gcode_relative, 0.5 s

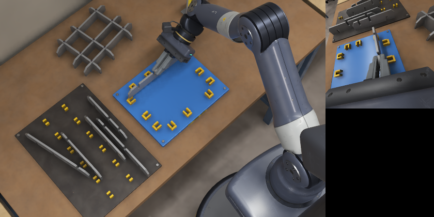R 565 142 920, -12 78 -61, 99 16 0, 6. Base. Camera -59 516 2209, 35 -22 -91, -54 -84 -1

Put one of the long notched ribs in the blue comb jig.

G91 G1 X-3.3 Y-0.5 Z-8.4 A0.2 B0.4 C1.0 S0.0
